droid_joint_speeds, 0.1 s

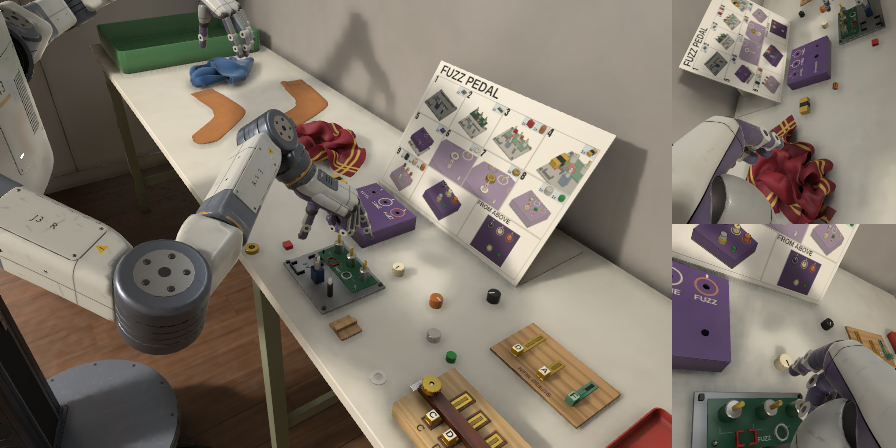R joints 69 34 -74 102 36 -90 78, 605 -134 81, 2 -1 -100, 96 -27 2, 72, tips 15 -12 123, 15 106 124, 6 44 75, -10 40 66, -21 39 59. L joints 53 84 -29 108 107 -79 -20, 459 380 262, 0 0 -100, -71 71 0, 96, tips 15 12 123, 21 -106 124, 4 -106 125, -13 -107 122, -28 -104 102. Torso joints 642. Base. Camera 427 -817 627, 20 78 -60, 97 -24 1

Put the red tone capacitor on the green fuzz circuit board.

[-0.03, 0.24, 0.09, 0.25, 0.17, 0.46, -0.42, 0.42, 0.000, 0.068, -0.001, 0.009, -0.098, -0.001, 0.000, 0.000, 0.000, 0.000, 0.000, 0.000, 0.000, 0.000, 0.000, 0.00, 0.01, 0.00, 0.01, 0.00, 0.00, 0.01, 0.00, 0.000, 0.000, 0.000, 0.000, 0.000, 0.000, 0.000, 0.000, 0.000, 0.000, 0.000, 0.000, 0.000, 0.000, 0.000, 0.000, 0.000, 0.000, 0.00]
